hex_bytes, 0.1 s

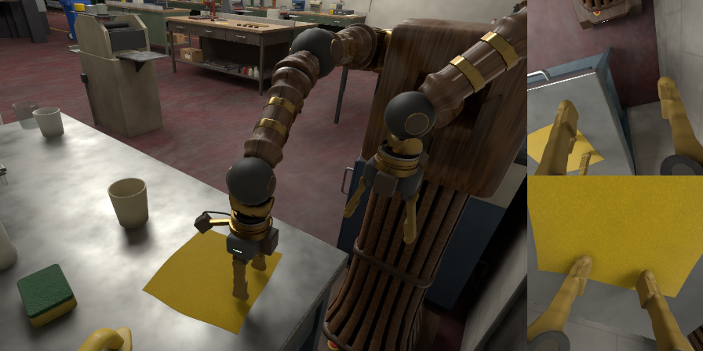R -6 460 397, 1 100 1, 42 -1 91, 58. L 230 370 456, 0 100 0, 80 0 -60, 100. Camera 1335, 2 52 85, 100 -4 0

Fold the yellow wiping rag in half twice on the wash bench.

80180482D8008008006B4800800800800800800000
